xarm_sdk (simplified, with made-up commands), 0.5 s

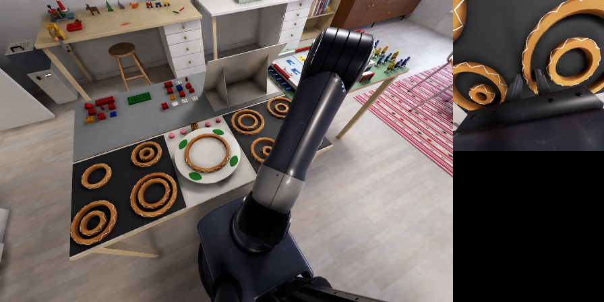R 348 -349 26, -1 1 -100, 1 -100 -1, 29. Base. Camera 5 124 694, 50 -22 -84, -40 -92 0
arm.set_servo_cartesian([348.0, -348.5, 25.9, -179.6, 0.7, 0.4])
arm.set_gripper_position(225)
base.move(0.0, 0.0, 0.0)

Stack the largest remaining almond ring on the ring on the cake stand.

arm.set_servo_cartesian([347.9, -347.7, 22.7, -179.6, 0.7, 0.4])
arm.set_gripper_position(202)
